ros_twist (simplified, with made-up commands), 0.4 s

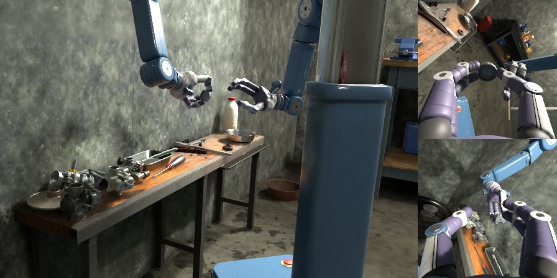R 368 67 295, -28 95 16, 76 11 64, 53, tips 0 -36 146, 12 35 146, -12 34 146. L 410 165 290, 57 -76 -32, -28 -55 78, 28, tips 0 23 145, 12 -21 146, -12 -22 146. Camera -862 554 460, 93 -30 -23, -30 -95 5

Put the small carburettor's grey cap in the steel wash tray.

right_twist: {linear: {x: 0.025, y: 0.000, z: 0.007}, angular: {x: -0.45, y: 1.02, z: 0.28}}
right_gripper: {position: 0.054}
right_thumb: {thumb_x: 0.000, thumb_y: 0.000, thumb_z: 0.000}
right_index: {index_x: 0.000, index_y: 0.000, index_z: 0.000}
right_middle: {middle_x: 0.000, middle_y: 0.000, middle_z: 0.000}
left_twist: {linear: {x: 0.135, y: 0.067, z: -0.076}, angular: {x: 0.06, y: 0.59, z: 1.00}}
left_gripper: {position: 0.013}
left_thumb: {thumb_x: 0.000, thumb_y: -0.008, thumb_z: -0.008}
left_index: {index_x: 0.000, index_y: 0.008, index_z: -0.005}
left_middle: {middle_x: 0.000, middle_y: 0.008, middle_z: -0.005}
